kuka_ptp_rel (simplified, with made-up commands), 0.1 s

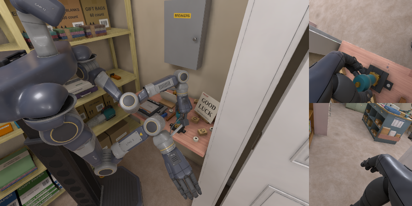R joints -29 17 29 113 -49 -95 66, 462 -320 133, 33 -9 -94, 14 -98 14, 96, tips 15 -12 123, 21 106 124, 4 106 125, -13 107 122, -28 104 102. L joints -40 67 59 61 -36 -103 -90, 554 52 115, -3 34 -94, -11 93 34, 36, tips 19 -20 124, 23 -71 126, 5 -72 126, -10 -43 56, -22 -41 51. Torso joints 598. Base. Camera 304 -566 672, 14 80 -58, 98 -19 -4

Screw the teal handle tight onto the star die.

L: PTP_REL {A1 0.01, A2 0.00, A3 0.01, A4 -0.01, A5 0.01, A6 0.06, A7 0.09}
L: GRIP(46.1)
L: SET_thumb({thumb_x -0.7, thumb_y 3.3, thumb_z 0.0})
L: SET_index({index_x 0.1, index_y -4.5, index_z 0.0})
L: SET_middle({middle_x 0.8, middle_y -3.9, middle_z -0.5})
L: SET_ring({ring_x 0.1, ring_y 1.8, ring_z 2.7})
L: SET_little({little_x -0.7, little_y -0.3, little_z 1.4})
